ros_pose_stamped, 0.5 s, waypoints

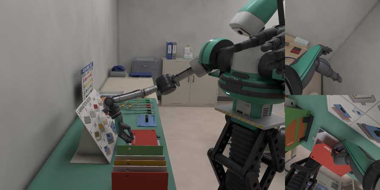R 410 -314 98, -74 61 -29, 33 -4 -94, 0, tips 22 66 109, 21 77 127, 5 73 126, -12 73 122, -28 80 109. L 507 376 585, 93 -21 -29, -25 -97 -8, 96, tips 15 12 123, 21 -106 124, 4 -106 125, -13 -107 122, -28 -104 102. Base. Camera 912 710 623, -45 -85 -26, -89 46 2
right_pose: {position: {x: 0.4104, y: -0.3140, z: 0.0982}, orientation: {x: -0.691, y: -0.407, z: 0.203, w: 0.561}}
right_gripper: {position: 0.0000}
right_thumb: {thumb_x: 0.0221, thumb_y: 0.0662, thumb_z: 0.1092}
right_index: {index_x: 0.0215, index_y: 0.0765, index_z: 0.1270}
right_middle: {middle_x: 0.0045, middle_y: 0.0730, middle_z: 0.1257}
right_ring: {ring_x: -0.0124, ring_y: 0.0728, ring_z: 0.1219}
right_little: {little_x: -0.0276, little_y: 0.0805, little_z: 0.1093}
left_pose: {position: {x: 0.5070, y: 0.3756, z: 0.5851}, orientation: {x: 0.793, y: -0.125, z: 0.595, w: 0.041}}
left_gripper: {position: 0.0960}
left_thumb: {thumb_x: 0.0150, thumb_y: 0.0120, thumb_z: 0.1231}
left_index: {index_x: 0.0211, index_y: -0.1056, index_z: 0.1242}
left_middle: {middle_x: 0.0040, middle_y: -0.1062, middle_z: 0.1253}
left_ring: {ring_x: -0.0126, ring_y: -0.1069, ring_z: 0.1215}
left_little: {little_x: -0.0281, little_y: -0.1044, little_z: 0.1022}
base: {forward: 0.0000, left: 0.0000, turn_left: 0.000}

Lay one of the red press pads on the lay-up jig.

right_pose: {position: {x: 0.4103, y: -0.3034, z: 0.0858}, orientation: {x: -0.713, y: -0.426, z: 0.165, w: 0.532}}
right_thumb: {thumb_x: 0.0243, thumb_y: 0.0809, thumb_z: 0.0950}
right_index: {index_x: 0.0208, index_y: 0.0640, index_z: 0.1256}
right_middle: {middle_x: 0.0049, middle_y: 0.0624, middle_z: 0.1221}
right_little: {little_x: -0.0272, little_y: 0.0807, little_z: 0.1093}
left_pose: {position: {x: 0.5067, y: 0.3756, z: 0.5852}, orientation: {x: 0.793, y: -0.125, z: 0.595, w: 0.041}}
base: {forward: 0.0001, left: 0.0001, turn_left: 0.000}
